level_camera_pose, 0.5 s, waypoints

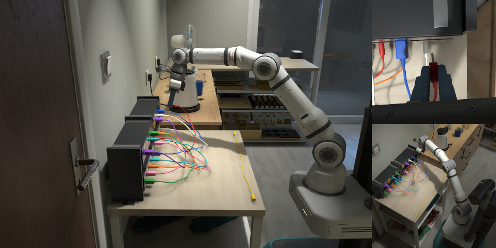R -77 458 1448, -25 97 0, -1 0 100, 11. Base. Camera 624, 0 36 93, 100 1 0
R481615612475597500499500600011 B500500500

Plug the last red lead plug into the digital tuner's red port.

R477618613475597501503500600000
